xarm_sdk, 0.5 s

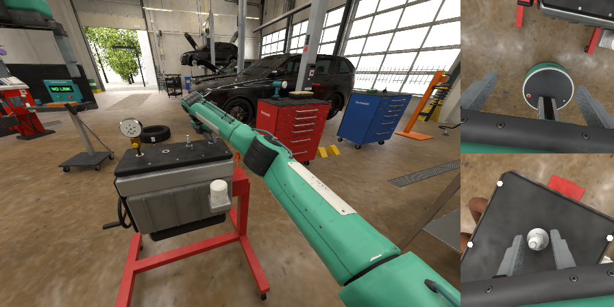R 848 -162 36, 25 -35 -90, -81 -59 0, 37. L 614 237 336, 0 0 -100, 0 -100 0, 110. Camera 142 -28 336, 84 -28 -47, -32 -95 0
right.set_servo_cartesian([848.0, -162.4, 36.4, 179.7, -25.5, -53.6])
right.set_gripper_position(282)
left.set_servo_cartesian([614.5, 236.5, 336.4, 180.0, 0.1, 0.0])
left.set_gripper_position(850)

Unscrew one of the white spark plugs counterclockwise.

right.set_servo_cartesian([847.6, -162.1, 36.5, 179.6, -25.5, -52.1])
right.set_gripper_position(0)
left.set_servo_cartesian([614.5, 236.2, 336.4, 180.1, 0.1, 0.0])
